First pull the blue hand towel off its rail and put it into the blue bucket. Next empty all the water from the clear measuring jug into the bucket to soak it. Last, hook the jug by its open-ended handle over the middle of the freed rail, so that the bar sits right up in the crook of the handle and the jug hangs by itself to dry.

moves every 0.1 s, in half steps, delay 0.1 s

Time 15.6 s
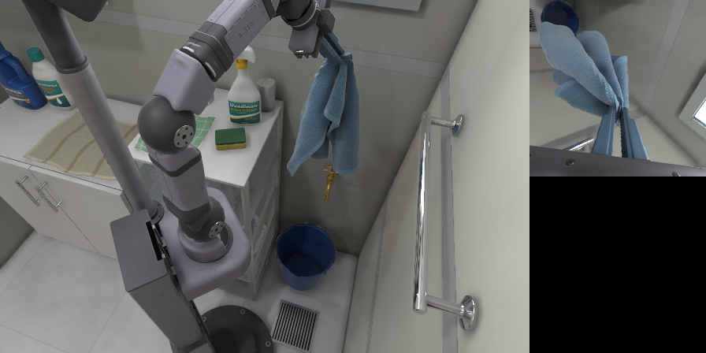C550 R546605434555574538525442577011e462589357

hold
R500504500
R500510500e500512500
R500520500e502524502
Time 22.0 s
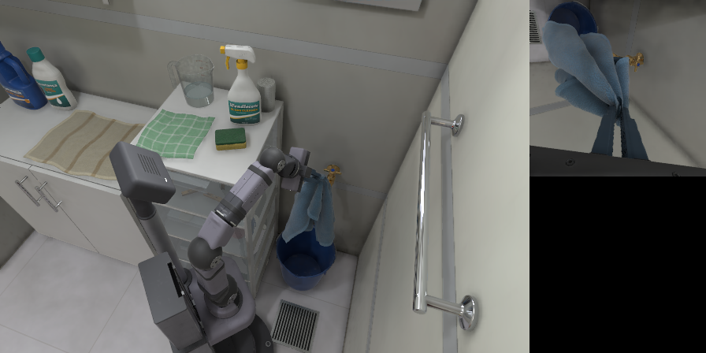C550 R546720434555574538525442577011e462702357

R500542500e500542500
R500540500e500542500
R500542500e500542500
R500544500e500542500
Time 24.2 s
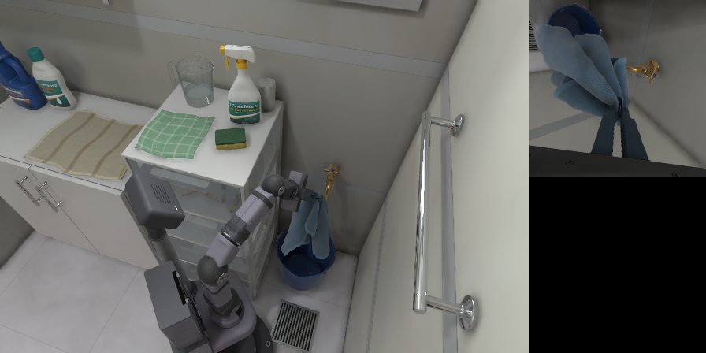C550 R548750438554574540531439573011e464730359

R518556555526520516500
R516560555526522518500
R514562553525522520500
R513562550525522520500
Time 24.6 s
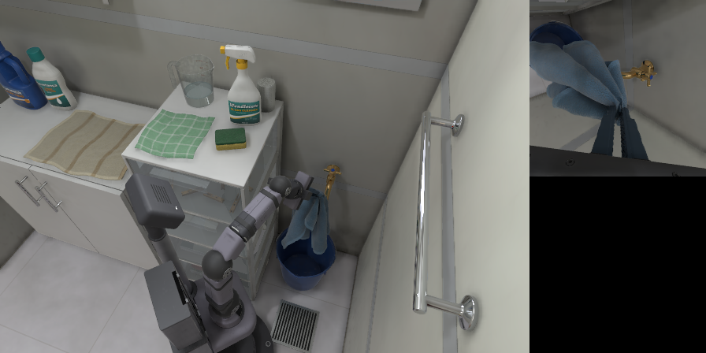C550 R551762450551574545548433556011e468730363

R513562546525522520500
R510564542525522520500
R509564536523522520500
R507568531519522519500
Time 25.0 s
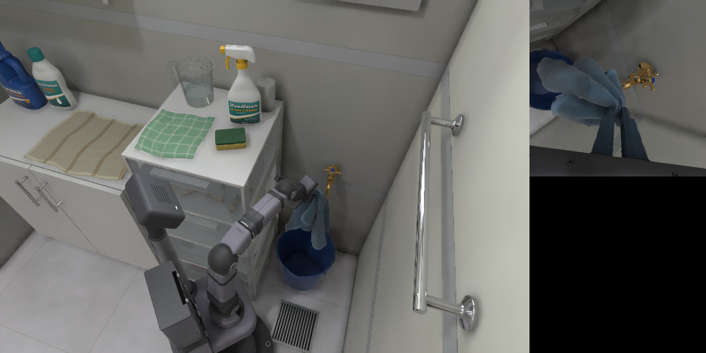C550 R554774459548573549564433537010e470730366

R506570527518520517500
R505574521518518515500
R504578517516518515500
R502580510514518514500
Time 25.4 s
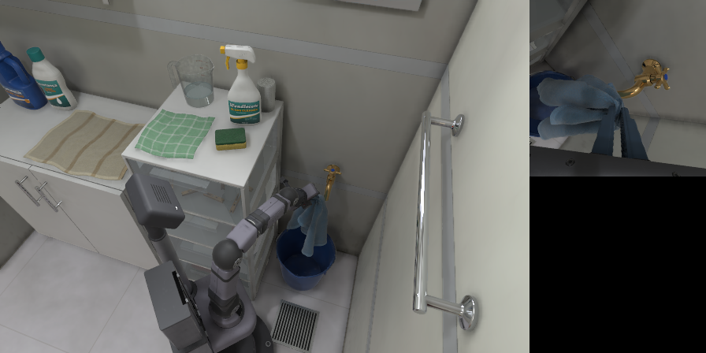C550 R556792465546572553577439516010e474731371

R499582504512516514500
R496586499510516512500
R496588497508514511500
R496588497506512511500
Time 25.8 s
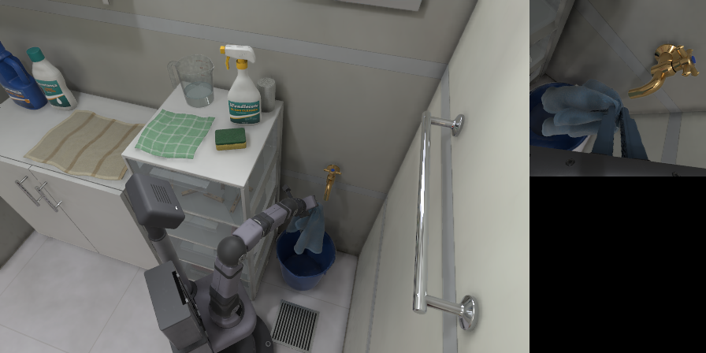C550 R556808466546572553583445503010e477732374

R500588498506512513500
R500590500504512513500
R500592500504512511500
R500592502504514511500
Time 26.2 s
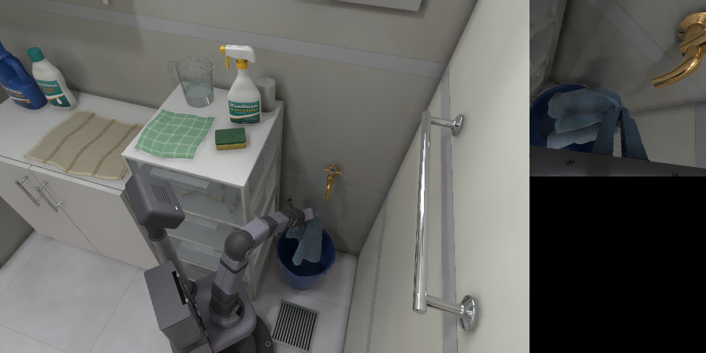C550 R556827466544573552588452494010e482735380

R500590500506514511500
R498588500505512509500
R498588500505512509500
R498592500506512511500
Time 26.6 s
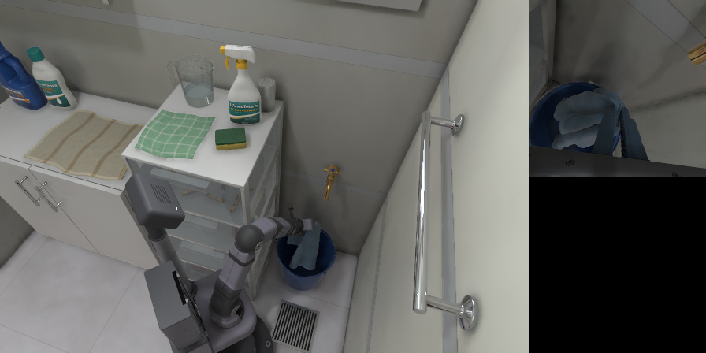C550 R556847467543575550590459484010e490740389

R498590500506514511500
R498590500504514511500
R500588500505512509500
R500588500505512509500
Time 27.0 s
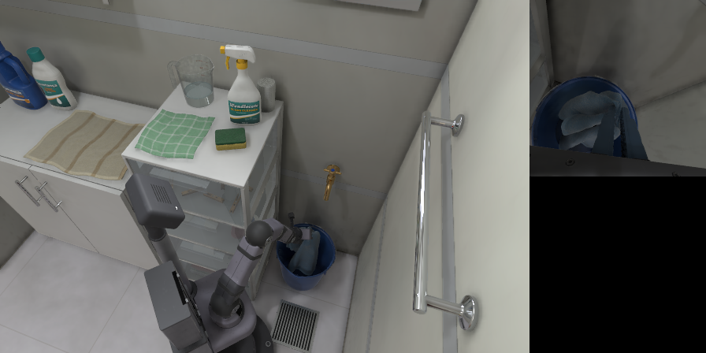C550 R555869467542577549591467473010e500752401

R500590500505512509500
R500590500505512509500
R500590500505514507500
R500590500505514507500
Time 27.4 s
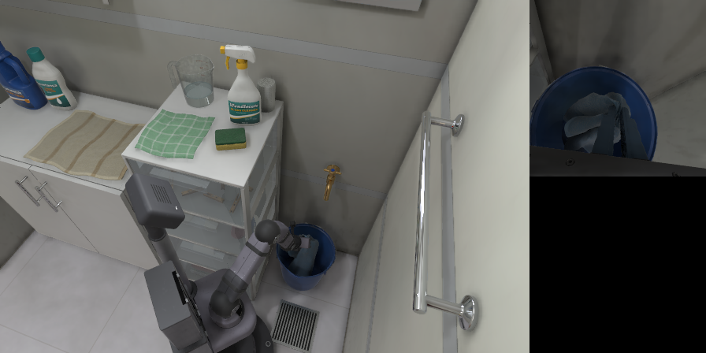C550 R556886467541578548590473466010e505763407

R500588500505512509500
R500588500505512509500
R500586500505512507500
R498576500503512507500
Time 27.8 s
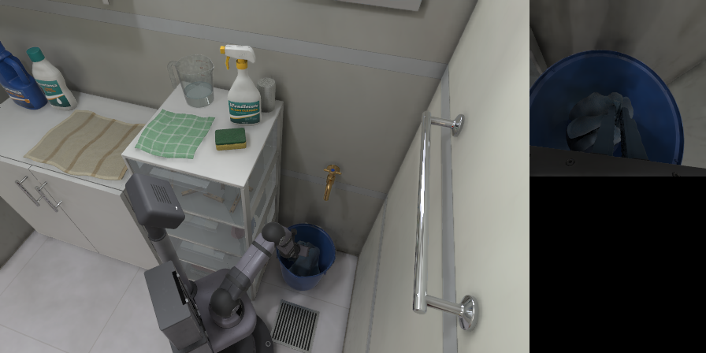C550 R556908467541579546588480456010e511783415

R500562500503510505500
R500540500504508503500
R500526498
R500510500502502502500
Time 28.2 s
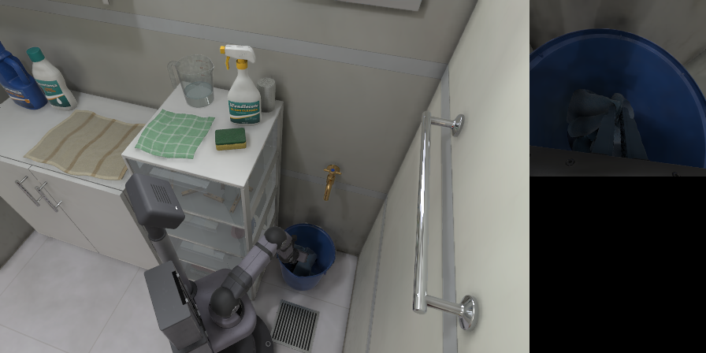C550 R556920467542579545586483451010e512791417

hold
R500498500500502502500
hold
R500500500
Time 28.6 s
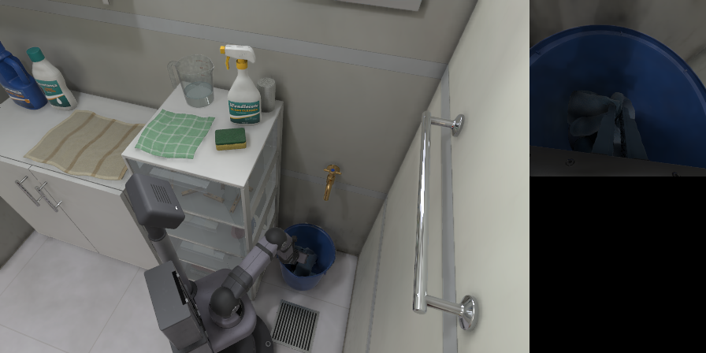C550 R556921467541579545585484450010e512792417

hold
hold
hold
hold
